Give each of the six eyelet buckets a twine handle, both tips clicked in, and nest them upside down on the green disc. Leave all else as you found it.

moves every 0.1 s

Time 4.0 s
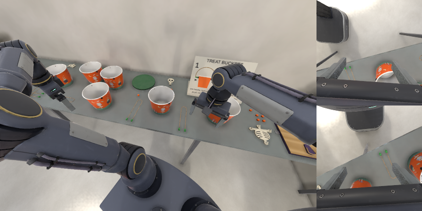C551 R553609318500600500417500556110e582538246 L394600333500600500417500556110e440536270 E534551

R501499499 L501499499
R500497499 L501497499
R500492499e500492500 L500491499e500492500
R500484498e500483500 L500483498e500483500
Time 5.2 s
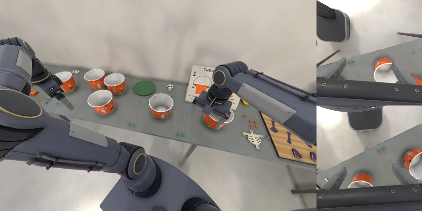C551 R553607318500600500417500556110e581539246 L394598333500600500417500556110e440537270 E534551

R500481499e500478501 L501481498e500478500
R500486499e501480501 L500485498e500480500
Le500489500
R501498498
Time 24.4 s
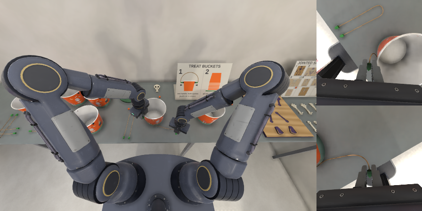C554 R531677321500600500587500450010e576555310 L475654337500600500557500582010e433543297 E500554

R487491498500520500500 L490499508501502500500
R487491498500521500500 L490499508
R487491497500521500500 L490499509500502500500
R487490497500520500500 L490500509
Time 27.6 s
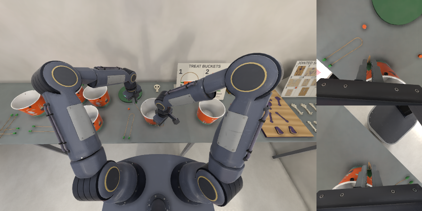C554 R508657327500600500434500425010e555542300 L461657369500600500567500575010e428556311 E500554

hold
L501499499
hold
L501499499
L501499499
hold
R505501505 L505501503
R513504514 L513504512500499500500
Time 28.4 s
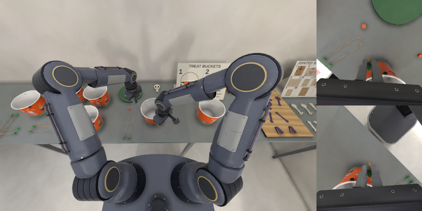C554 R508657328500600500434500425010e556543300 L462657369500600500567500575010e429556312 E500554

R519507521500499500500 L520507518
R521508524 L522508520500499500500
R515507521500499500500 L519507514501499500500
R505506514 L513505504
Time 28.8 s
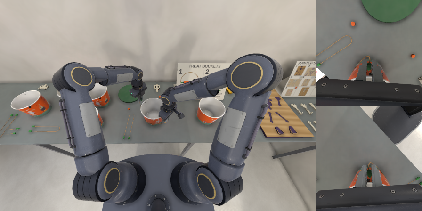C554 R515661337500600500434500425010e559546304 L470661376500600500565500576010e434562318 E500554

R498504507 L508503498
hold
hold
hold
hold
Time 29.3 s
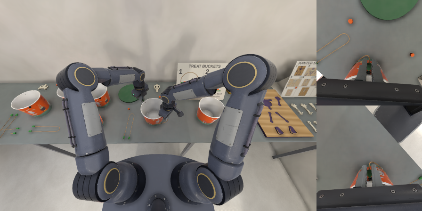C554 R515662339500600500435500424010e559547306 L472662376500600500565500576010e436562319 E500554

hold
L499499499
R500500498
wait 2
R501499499
R500499499
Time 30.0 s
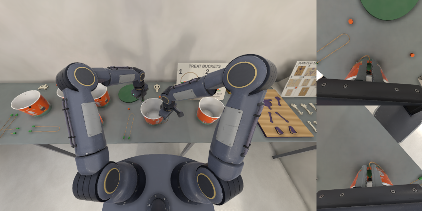C554 R515662339500600500435500424010e559547306 L472662376500600500565500576010e436562319 E500554

R498499501 L502500497
R496499502 L504500495
R497499502 L504500496
R498499502 L503499497
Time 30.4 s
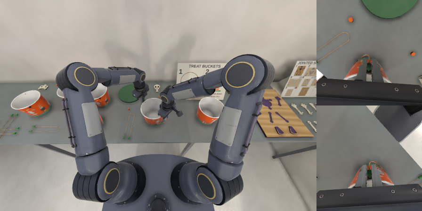C554 R514662340500600500435500424010e558547306 L473662375500600500565500576010e436562319 E500554

R498499502 L503499497
R498500501
L502500497
R498501500 L502501497
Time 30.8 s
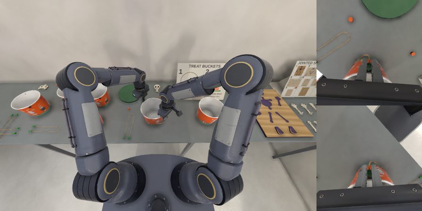C554 R514662340500600499434500424010e558548307 L473662375500600501565499576010e436562319 E500554

R498501500 L502502497
R498501501
R498501501 L502502497
R498501501 L503502497
